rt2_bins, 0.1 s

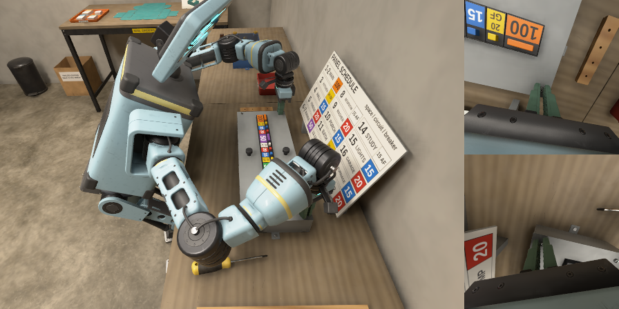R 443 -502 935, 2 0 -100, -97 -25 -2, 8. L 554 -9 935, 0 2 -100, 19 98 2, 8. Base. Camera 160 -884 1565, 15 72 -68, 97 -23 -2

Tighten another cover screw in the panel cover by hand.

0 128 128 128 129 128 83 255 127 128 128 128 129 87 254 128 128 128
